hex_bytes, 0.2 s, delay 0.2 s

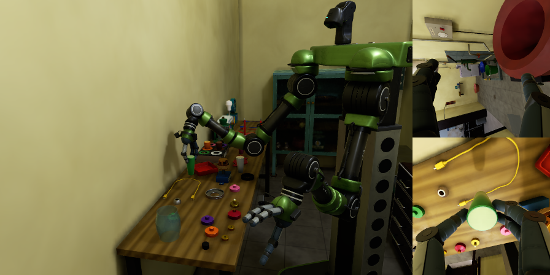R -107 512 1406, 0 100 0, 48 0 88, 36, tips 0 -27 145, 12 25 146, -12 27 147. L 106 459 643, -71 33 -62, 25 94 22, 126, tips 0 75 145, 12 -74 147, -12 -74 147. Base. Camera 690, -1 28 96, 100 5 0

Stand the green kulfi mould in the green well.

903A107F87EF8108B3D52800800800800800800800800800800800800800800800000800800800800800800800800800800800800
